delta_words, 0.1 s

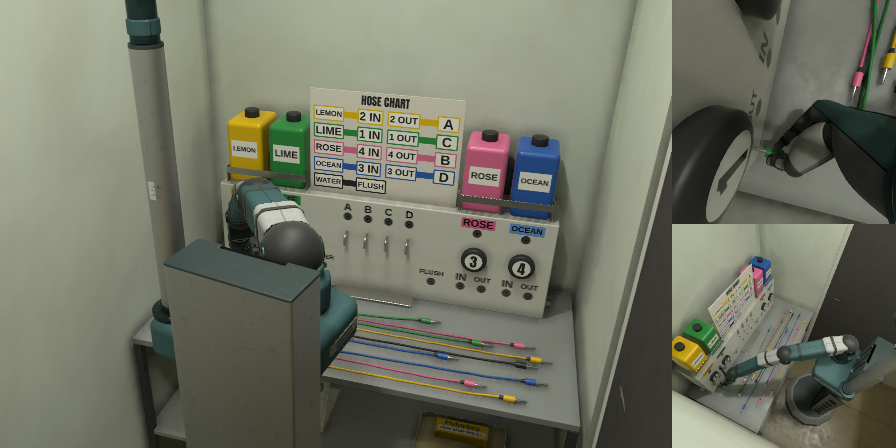R -299 1004 1742, -50 55 67, 48 82 -31, 5, tips 17 29 124, 17 52 125, 6 46 63. Base. Camera 1072, 0 45 89, 100 -1 0

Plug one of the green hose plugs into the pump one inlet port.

R right 2 up 2 tipaway 0 close 5t507535485i506469482m500500500 B500500500
